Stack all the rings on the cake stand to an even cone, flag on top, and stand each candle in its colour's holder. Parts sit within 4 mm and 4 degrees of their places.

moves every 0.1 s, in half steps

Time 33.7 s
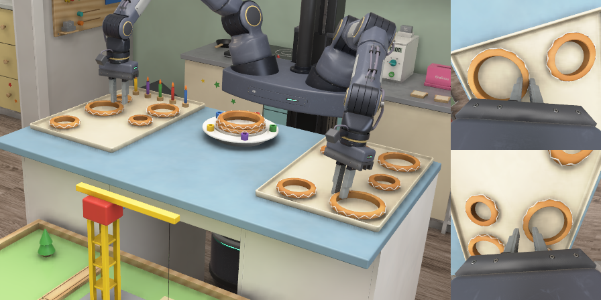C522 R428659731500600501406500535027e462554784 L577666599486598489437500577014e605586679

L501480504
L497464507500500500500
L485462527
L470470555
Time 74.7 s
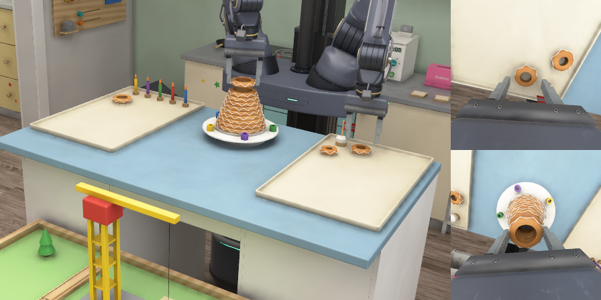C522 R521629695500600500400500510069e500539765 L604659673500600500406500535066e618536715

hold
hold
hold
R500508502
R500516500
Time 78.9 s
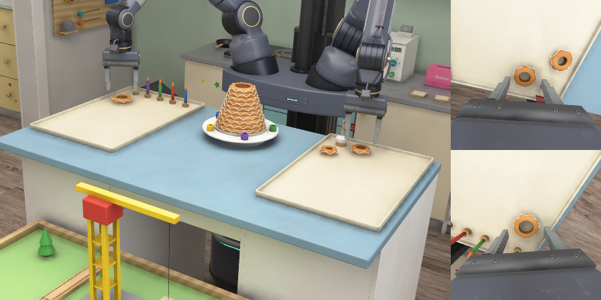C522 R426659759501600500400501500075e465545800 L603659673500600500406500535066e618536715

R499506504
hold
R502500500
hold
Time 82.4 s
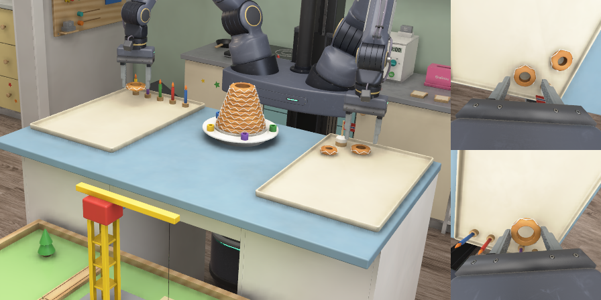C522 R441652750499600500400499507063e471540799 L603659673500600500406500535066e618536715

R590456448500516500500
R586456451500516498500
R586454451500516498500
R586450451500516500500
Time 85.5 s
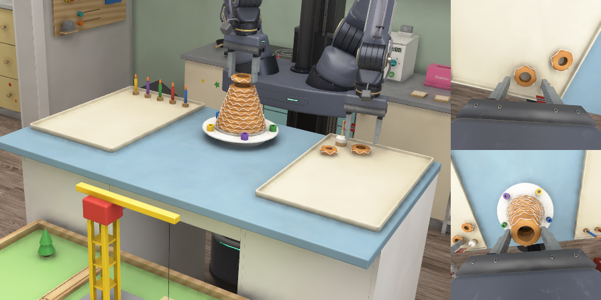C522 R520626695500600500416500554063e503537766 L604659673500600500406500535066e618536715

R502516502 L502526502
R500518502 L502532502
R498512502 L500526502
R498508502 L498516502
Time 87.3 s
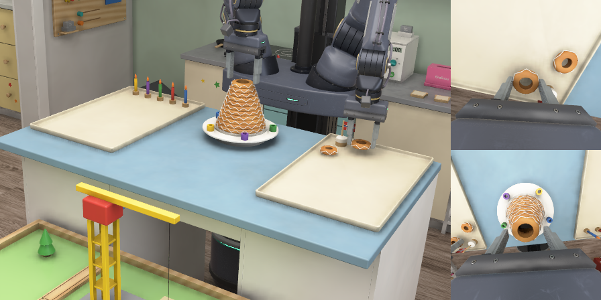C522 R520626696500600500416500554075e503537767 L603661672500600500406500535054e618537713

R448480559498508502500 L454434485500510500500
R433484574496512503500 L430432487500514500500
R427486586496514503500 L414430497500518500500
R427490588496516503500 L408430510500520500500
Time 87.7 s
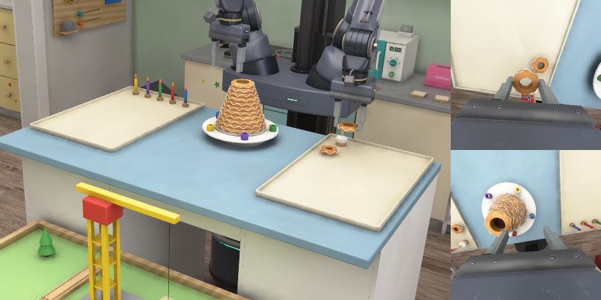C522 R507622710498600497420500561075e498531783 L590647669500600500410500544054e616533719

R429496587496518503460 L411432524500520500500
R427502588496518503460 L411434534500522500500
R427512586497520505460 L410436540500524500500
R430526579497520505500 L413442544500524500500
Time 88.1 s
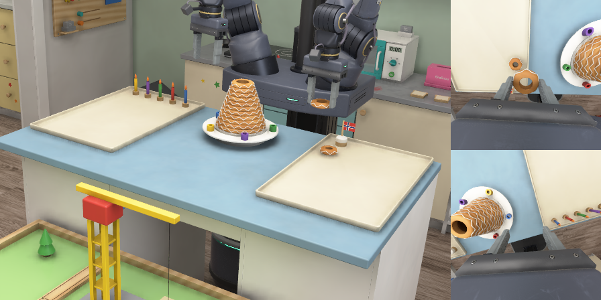C522 R492623728495600495429500571063e494527800 L571633675500600500418500558054e614530724

R431536575497520505460 L411444546500524500500
R427540573497518505473 L409448546500522502500
R425540574497520507500 L406454549500522502500
R423538574497520507500 L404460549500522500500
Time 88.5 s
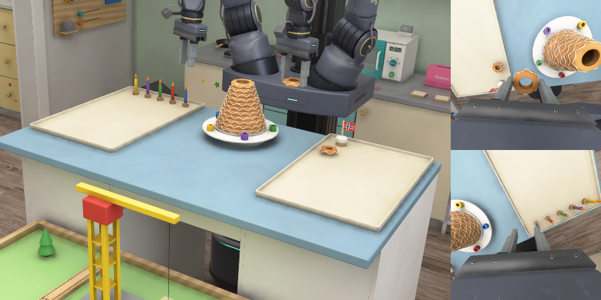C522 R477631743491599493440500580034e493527810 L552623685500600500429500571054e609529726

R425536574497518505500 L401468546500522500500
R423532574497518505500 L396480543500520500500
R423532574497518507500 L401494536500516502500
R423532574497516507500 L415508525500512502500
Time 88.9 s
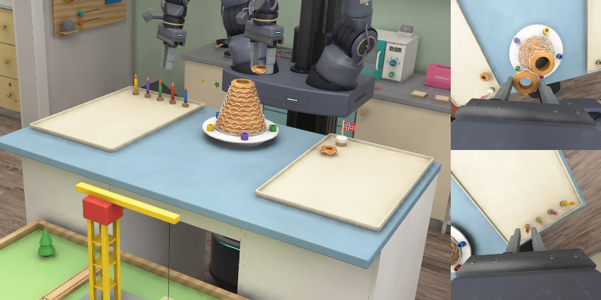C522 R460639759487599492451500587022e492527815 L530618694500600500440501580054e597531724

R431530566499512504500 L440516514500508502500
R440528559500510502500 L463520507
R457524543500506502500 L482516503
R473518530 L496510501
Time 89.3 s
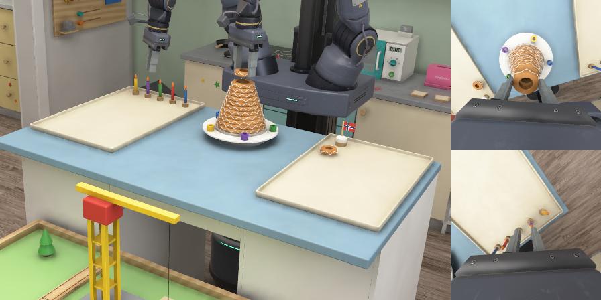C522 R447645771485599493458500591022e490528815 L521622696500600500443500582054e589533723

R485512515 L502504500
R495508505
R500504502 L502500502
hold
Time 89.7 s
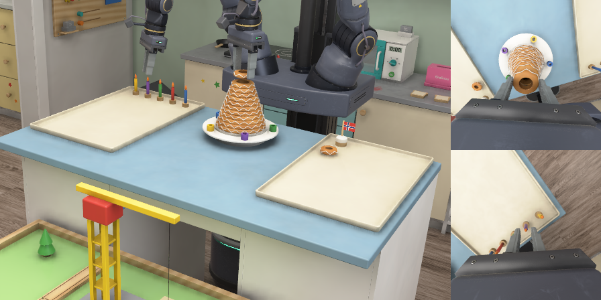C522 R445647773484598493458500591022e488529813 L521623695500600500443500582054e588534722

hold
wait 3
R504498497 L504500499
R506498497 L506500499
hold
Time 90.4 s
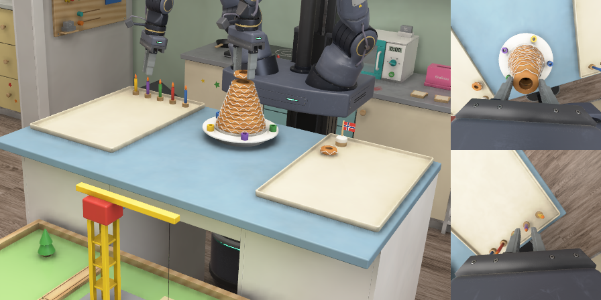C522 R445647773484598493458500591022e488529813 L521623695500600500443500582054e588534722

hold
hold
L500506502
L500512502
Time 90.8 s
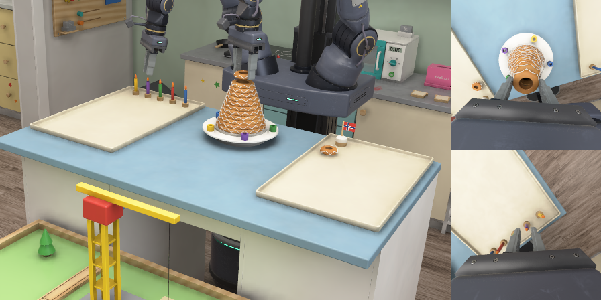C522 R445647773484598493458500591022e488529813 L521624695500600500443500582054e588534722

L502516502
L502512500
L502508500
L502504502500500500513
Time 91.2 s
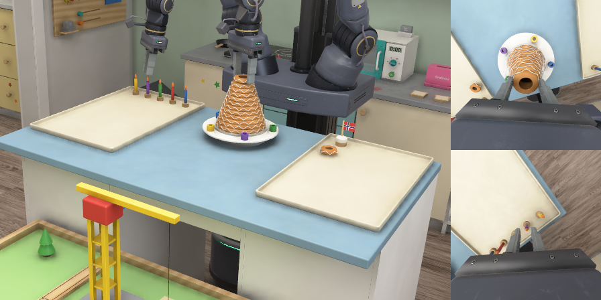C522 R445647773484598493458500591022e488529813 L521626695500600500443500582054e587534722

L502502502
hold
hold
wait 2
L502496502
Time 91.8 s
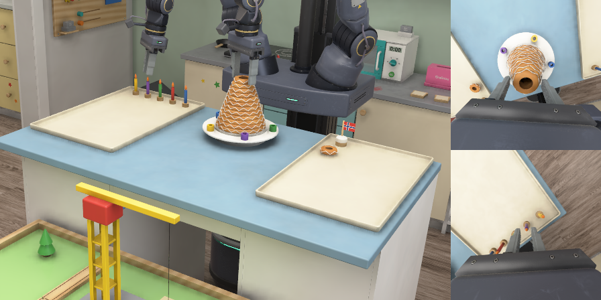C522 R445647773484598493458500591022e488529813 L521627695500600500443500582067e587534721

L502480502
L506462499
L521452492500504500500
L541458482500508500500
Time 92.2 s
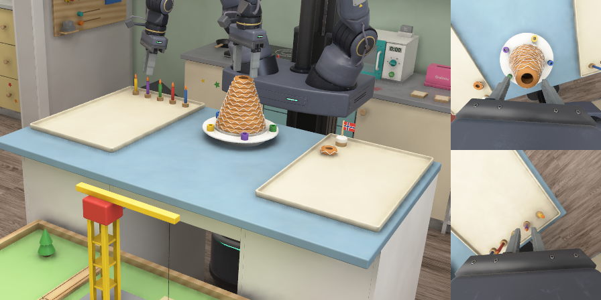C522 R445647773484598493458500591022e488529813 L523620695500600500444500583067e590533723

L567476468500514500500
L586498461500520500500
L590520458500522500500
L586536461500524500492
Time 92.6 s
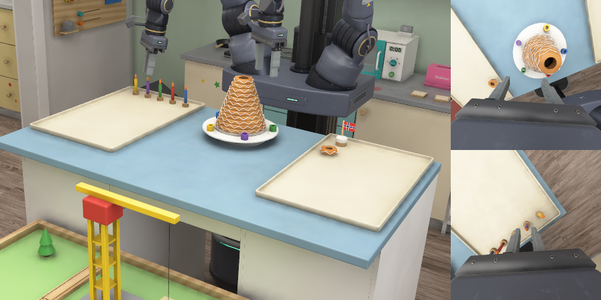C522 R445647773484598493458500591022e488529813 L538619687500600500455500589067e602531723

L584550463500526498500
L581558466500526498500
L575560469500526500500
L577564469498528500500
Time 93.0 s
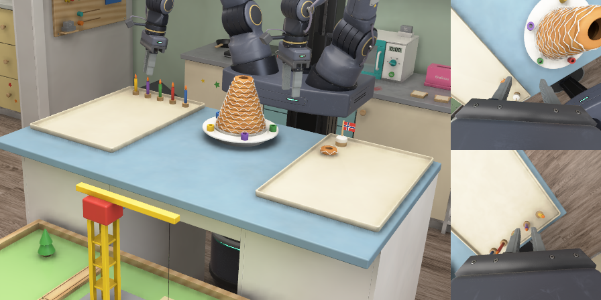C522 R445647773484598493458500591022e488529813 L555631680500600500473500596059e609532720

L575564469498526500500
L575566469500524500500
L574566471500524500500
R500498502 L570566472500522500500
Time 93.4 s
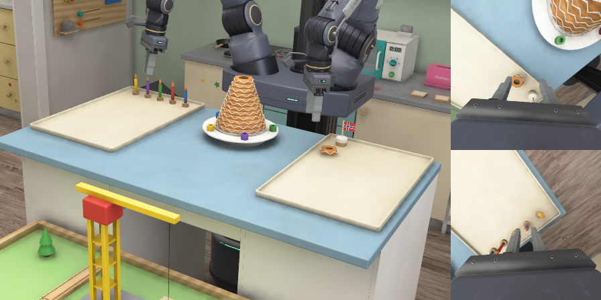C522 R445647772484598493458500591022e488529813 L570645673500600500491500600059e613535715

L559560478500518500500
L546550483498512500500
L531538490
L517528495
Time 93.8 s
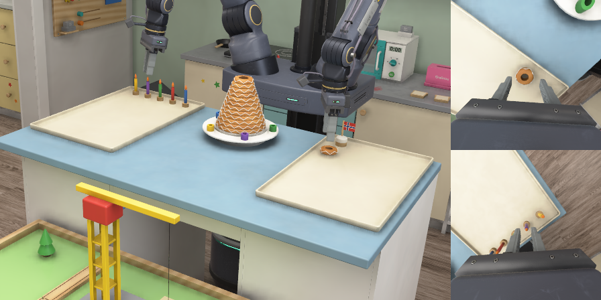C522 R445647773484598493458500591022e488529813 L580656669500600500501500600059e615539709

L508516498500500498500
L502508500
hold
hold
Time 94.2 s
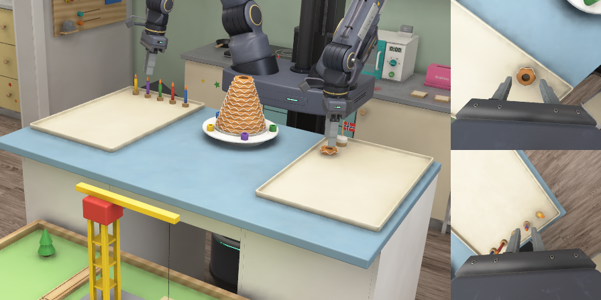C522 R445647773484598493458500591022e488529813 L581659668500600499501501600059e614541707

hold
hold
L500514502500500502500
L500528502
L502532502
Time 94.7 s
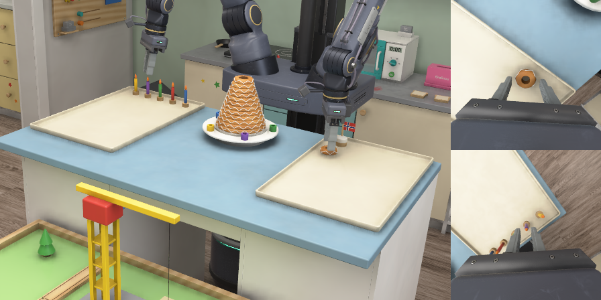C522 R445647773484598493458500591022e488529813 L581663668500600500501500600059e613542706

L502524502
L502518502
L500512502
hold
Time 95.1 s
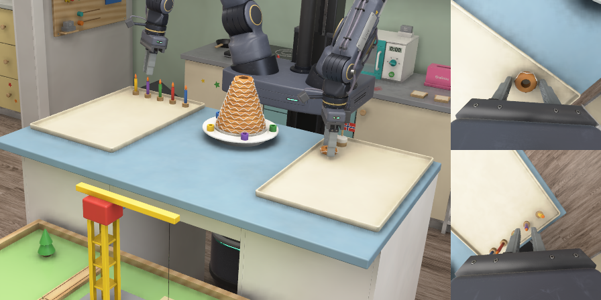C522 R445647773484598493458500591022e488529813 L581667669500600500501500600059e612544703

hold
hold
L500498502500500500482
hold
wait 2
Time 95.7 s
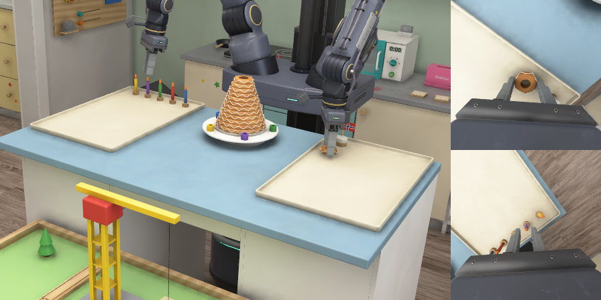C522 R445647773484598493458500591022e488529813 L581666669500600500501500600047e612544703

hold
hold
L502490500500500500491
L502472500
L494452503
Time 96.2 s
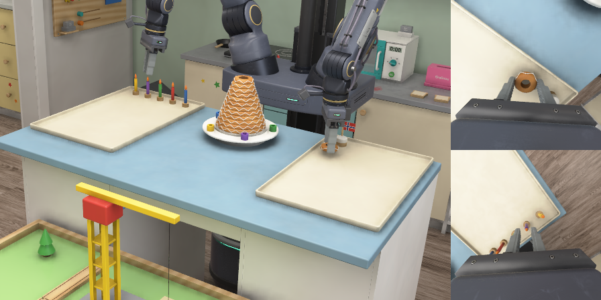C522 R445647773484598493458500591022e488529813 L581663668500600500500500600047e613543704

L480440510
L461434518
L444428525500498500500
L432424530
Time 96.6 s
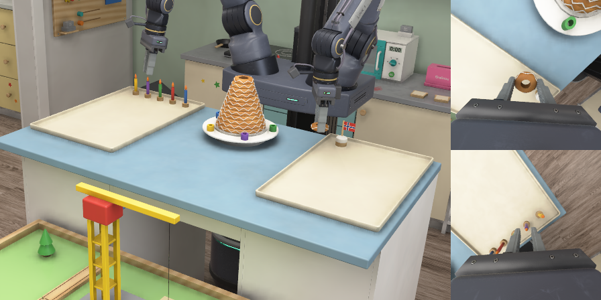C522 R445647773484598493458500591022e488529813 L572649672500600500500500600047e613537712

L430424530
L428424530500498500500
L429426532
L429428532
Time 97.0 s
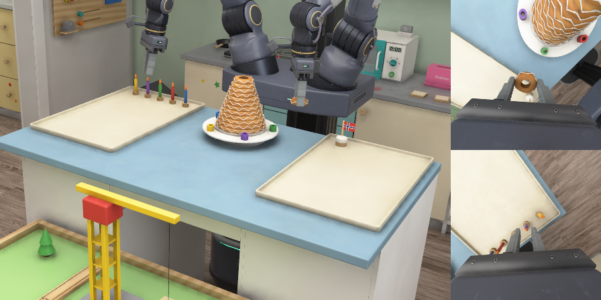C522 R445647773484598493458500591022e488529813 L557633679500600499499501600047e610533718

L425428533500498502500
L423432535
L424436537502498500500
L420446540
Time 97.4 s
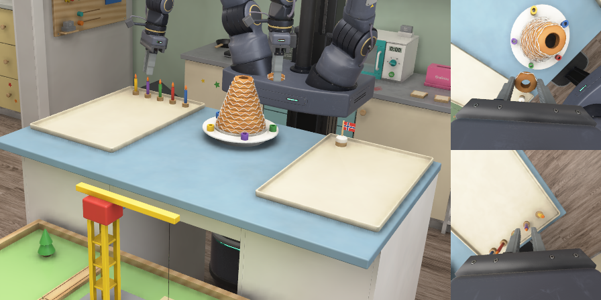C522 R445647773484598493458500591022e488529813 L540619686500600500497500600047e605532721

L415460543500498500500
L416480541
L430500536
L450514526
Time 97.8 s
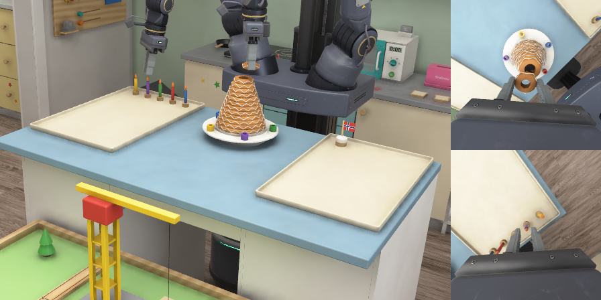C522 R445647773484598493458500591022e488529813 L524616694500600500497500600047e595533721

L471520516
L487518509
L497512505
hold
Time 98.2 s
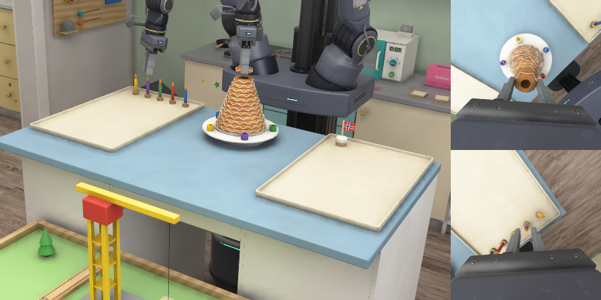C522 R445647773484598493458500591022e488529813 L521620696500600500497500600047e591534720

hold
L504500499
hold
hold
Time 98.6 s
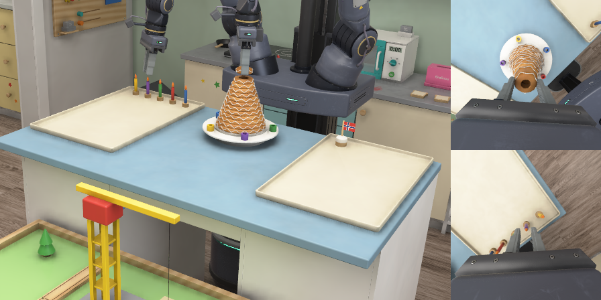C522 R445647773484598493458500591022e488529813 L521620695500600500497500600047e591534720

L502506502
L502514502
L502516500
L502512500
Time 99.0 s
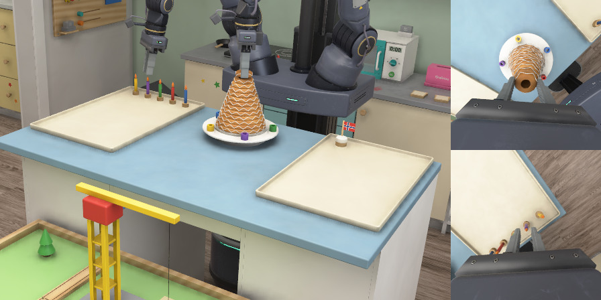C522 R445647773484598493458500591022e488529813 L521623695500600500497500600047e590535719

L502508500
L502506502500498500512
hold
hold
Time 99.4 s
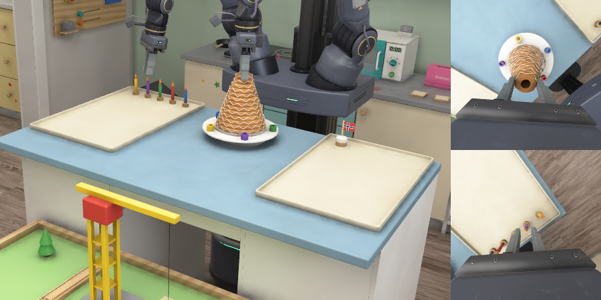C522 R445647773484598493458500591022e488529813 L521624695500600500496500600047e589535719

hold
hold
hold
L502496500
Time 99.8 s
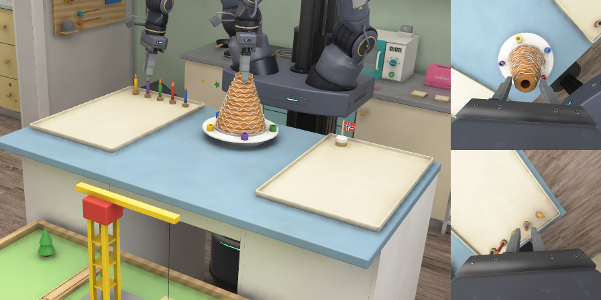C522 R445647773484598493458500591022e488529813 L521624695500600500496500600059e590535719

L502480500
L506462501
L524452499
L548454495
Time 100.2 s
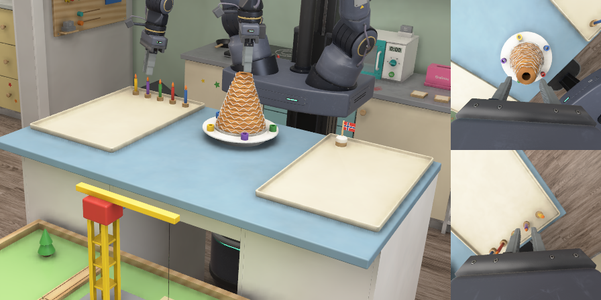C522 R445647773484598493458500591022e488529813 L524616695500600500496500600059e593534721

L576468491
L596486489
L604506488500498500500
L604524488500498500484
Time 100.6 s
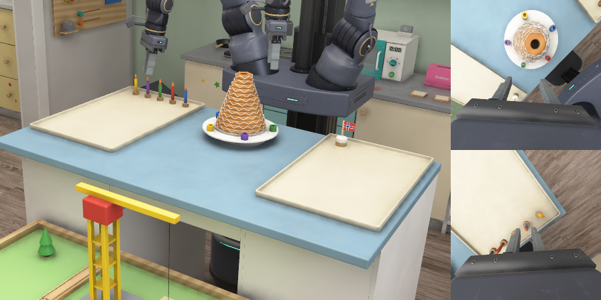C522 R445647773484598493458500591022e488529813 L543615692500600500495500600059e607529725

L600536489500498500500
L597544487500498500500
L593548488
L591552488500498500500
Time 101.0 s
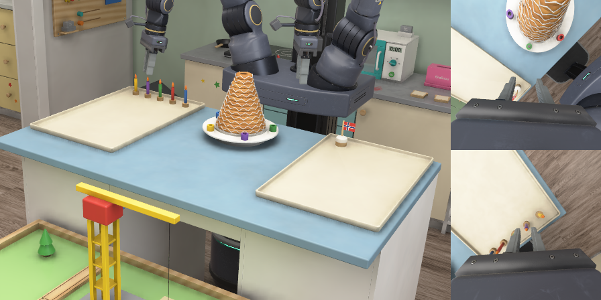C522 R445647773484598493458500591022e488529813 L563625690499600500494500600043e618528729

L589552489
L589552487500498498500
L591552486500498498500
L587552487
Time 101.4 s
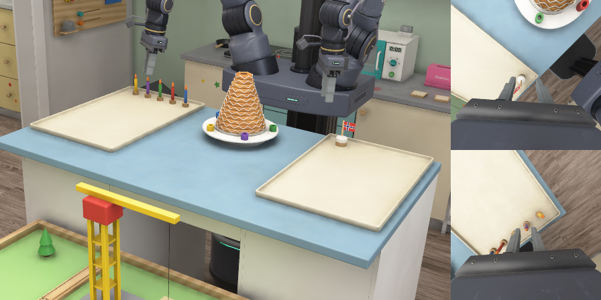C522 R445647773484598493458500591022e488529813 L582636687500600500492500600043e624528731

L575552489500498500500
L558546493
L534536495
L518526499
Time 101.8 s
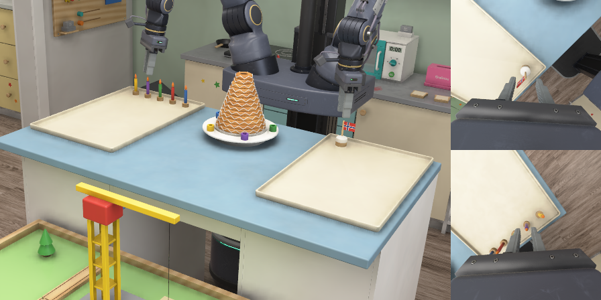C522 R445647773484598493458500591022e488529813 L592645685500600500492500600043e625530728

L506516501
L502508502
hold
hold
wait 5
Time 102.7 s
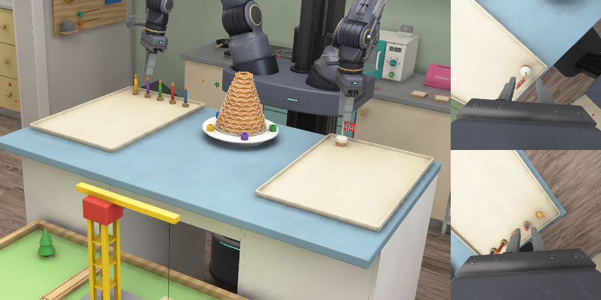C522 R445647773484598493458500591022e488529813 L592647685500600500492500600043e624530727

L500522502
L500546502
L500558502
L502556502498500500500
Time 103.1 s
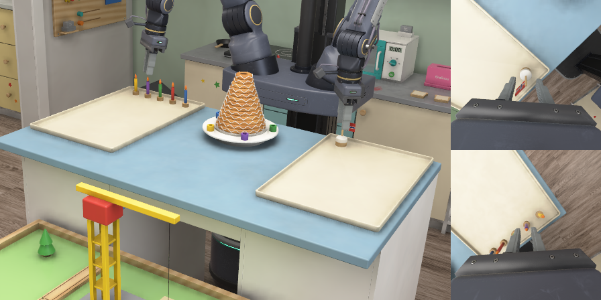C522 R445647773484598493458500591022e488529813 L592655685500600500492500600043e621533721

L502548502
L500536502
L500524500
L500514500
